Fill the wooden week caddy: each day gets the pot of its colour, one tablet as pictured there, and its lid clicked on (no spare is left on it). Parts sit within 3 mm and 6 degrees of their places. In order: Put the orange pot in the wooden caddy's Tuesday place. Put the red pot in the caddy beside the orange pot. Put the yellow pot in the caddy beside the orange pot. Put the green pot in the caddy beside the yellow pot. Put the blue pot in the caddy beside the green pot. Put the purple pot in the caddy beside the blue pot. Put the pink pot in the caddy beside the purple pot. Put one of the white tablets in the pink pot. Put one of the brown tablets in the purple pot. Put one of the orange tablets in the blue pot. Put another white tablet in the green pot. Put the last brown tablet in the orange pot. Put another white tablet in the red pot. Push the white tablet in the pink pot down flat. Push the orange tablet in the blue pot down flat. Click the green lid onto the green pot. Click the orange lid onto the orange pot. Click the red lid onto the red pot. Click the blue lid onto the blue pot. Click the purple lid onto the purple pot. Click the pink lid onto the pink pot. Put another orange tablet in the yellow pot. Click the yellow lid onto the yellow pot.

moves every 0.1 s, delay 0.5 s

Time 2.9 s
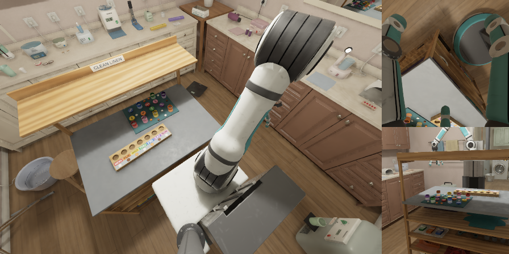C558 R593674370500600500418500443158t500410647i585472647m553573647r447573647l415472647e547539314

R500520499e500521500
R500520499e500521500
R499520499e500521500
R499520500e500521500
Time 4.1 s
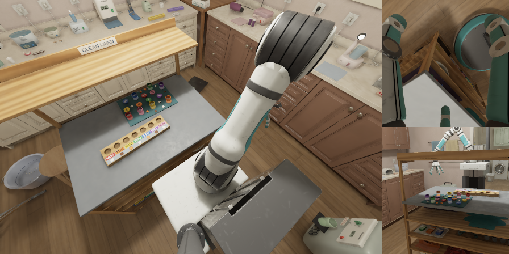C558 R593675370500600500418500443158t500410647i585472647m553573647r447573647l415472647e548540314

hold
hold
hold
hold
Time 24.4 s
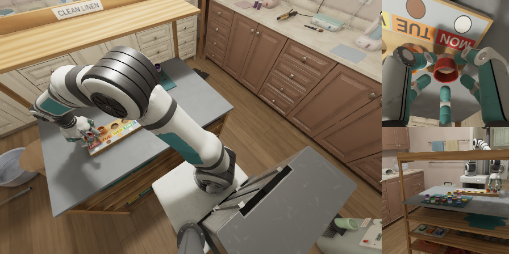C558 R377652330486598512401486495052t500466647i533489646m520528647r480528647l468489647e474545297

R525498539500504501500
R528500544501505501500
R529500546501505501500
R530501548501505501500
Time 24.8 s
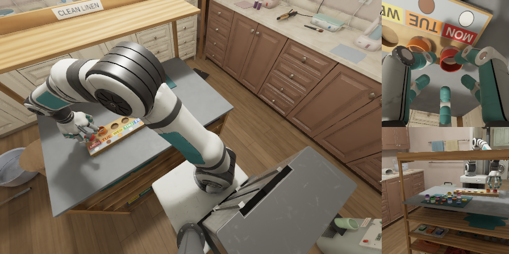C558 R380648335486598513401486496053t500465647i533489646m520528647r479528647l468489647e477543298

R530501549501505501500
R530501548501505500500
R530501548501505500500
R530501548501506501500
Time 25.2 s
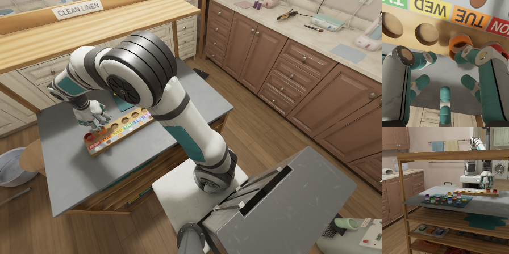C558 R391648353486598515401485503053t500465647i533489646m520528647r479528647l468489647e482542303

R530501548501506501500
R529501548501505501500
R529501548501505501500
R530501547501505501500
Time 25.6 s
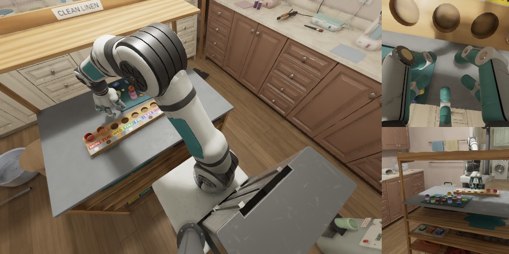C558 R403649374486598516402484510053t500465647i533489646m520528647r479528647l467489647e486542310

R529500547502505501500
R528501545502505501500
R526500541501505500500
R522500534501504500500
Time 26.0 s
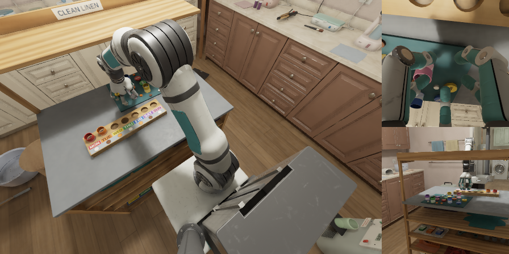C558 R415650395486597518403482517053t500465647i533489646m520528647r479528647l467489647e489544318

R517500527501503501500
R510499515
hold
R501499499
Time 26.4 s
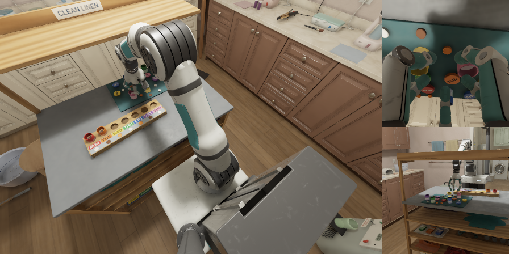C558 R427651414486597520405481524053t500465647i533489646m520528647r479528647l467489647e491548326

hold
hold
hold
R502509499t500504499i497501500m497496499r503496499l504502499
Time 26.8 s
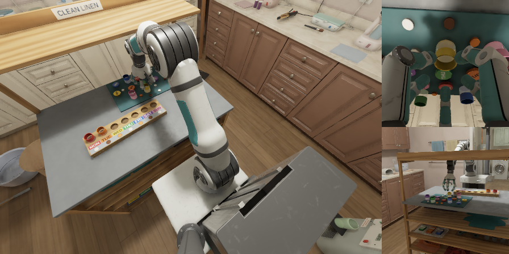C558 R431651421486597521406480527053t500465647i533489646m520528647r479528647l467489647e492550329

R502519498499500499500t500506499i496501500m497495499r504495499l506502499
R502521498i496501500m497495500r503495500
R502515499t500504500i496501500m497496500r503496500l505501500
R502508499499500500500t500504500i496501500m497497500r503496500l504501500
Ri496501500m497496500r503496500l504501500
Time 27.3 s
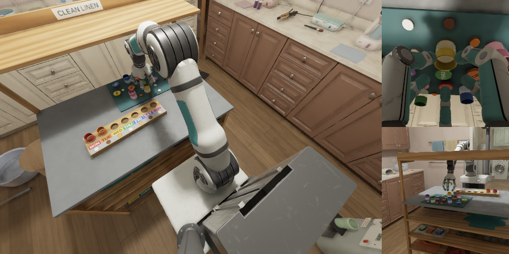C558 R431651421486597522406480527053t500466647i533490646m520528647r479528647l468489647e492550330

Rt500504500i495501500m497496500r503496500l504502500
R501498499t500499500i495501500m499498500r500500499l502501500
R501495499t500501500i499500500r501498499l501501500
R500492498t500504498i496502497m496495497r504494497l505502497
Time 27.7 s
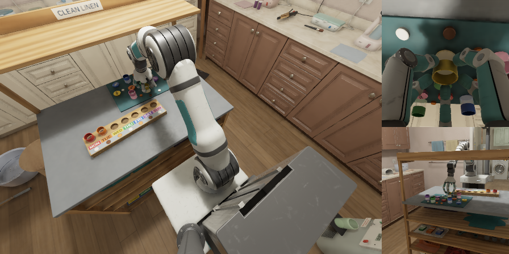C558 R432659420487597520405482527040t500472646i529491646m517522647r483523647l474491646e490552332

R497490489500501500500t500508497i491503495m493491495r507490495l510503495
R493490478500503500500t500509496i488504494m492489494r508488494l513504494
R489489467500503500500
R486489460500504500500r507490495l511505495
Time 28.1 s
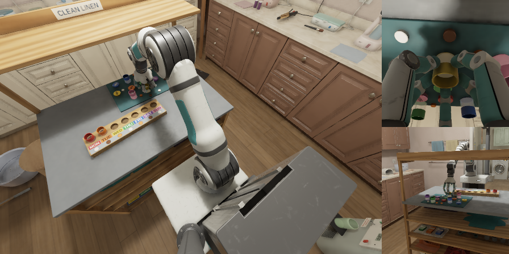C558 R432659420487597520405482527037t500473647i525491647m515521647r484522647l476492647e490552332

R482491454500505500500
R480493451500505500500
R479494449499506500500
R478495448499506500500
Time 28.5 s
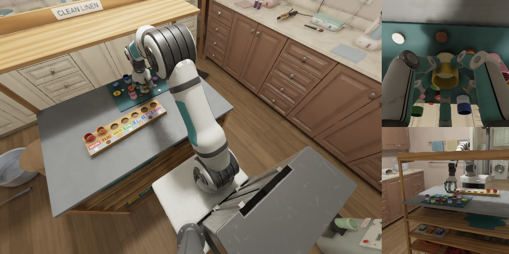C558 R429655414488597520406482529033t500474646i525492646m515519646r485520646l477492646e491548326

R478496448499506500500
R478497448499506500500
R478498449500506500500
R478499450500506500500
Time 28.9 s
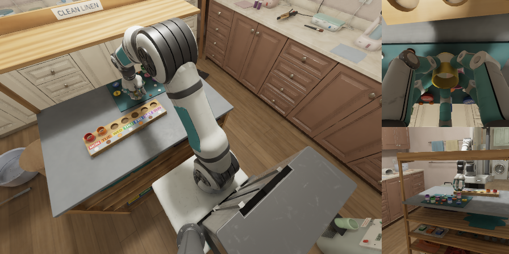C558 R421652395489597521408482536033t500474646i525492646m515519646r486520646l477492646e490542315

R480499454499505500500
R483499458499504500500
R486499466499503500500
R489499474499503501500
